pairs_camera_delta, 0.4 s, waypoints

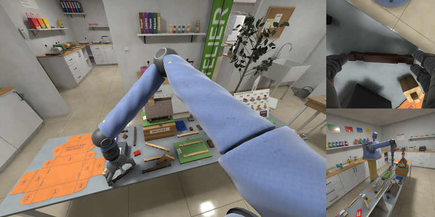R -258 411 693, 0 79 61, -76 39 -51, 129, tips 0 -77 177, 15 75 178, -15 75 178. Base. Camera 778, 0 -79 -61

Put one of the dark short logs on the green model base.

position x=+0 y=+5 z=+3 rotation rx=-0.1 ry=-0.3 rz=+0.4 grip=-17 thumb thumb_x=+0 thumb_y=+11 thumb_z=+2 index index_x=+0 index_y=-8 index_z=+2 middle middle_x=+0 middle_y=-8 middle_z=+2
